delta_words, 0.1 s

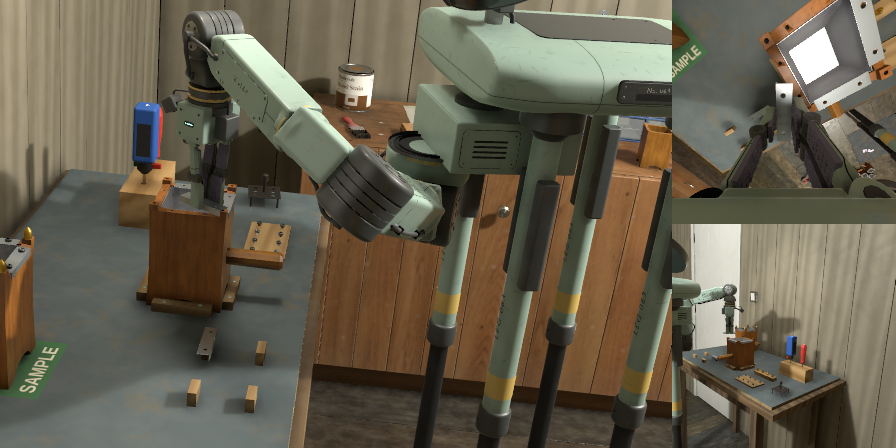R -142 589 1444, 0 100 0, 57 0 82, 18. Base. Camera 816, 4 39 92, 99 -10 0

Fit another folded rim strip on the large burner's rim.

R left 12 away 13 cw 9 close 6 B500500500
